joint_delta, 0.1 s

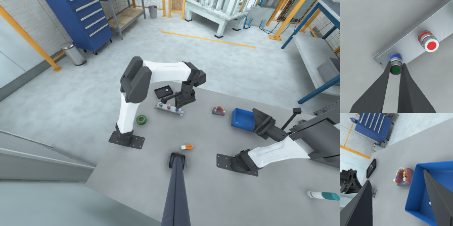R joints -55 2 140 66 18 106, 316 -359 981, 70 67 -27, 35 -64 -69, 75. L joints 47 27 84 70 90 -11, 301 58 916, -1 1 -100, 85 53 0, 16. Camera -93 15 1481, 52 11 -85, 22 -98 0

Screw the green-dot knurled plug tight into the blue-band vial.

L524493512502502287490
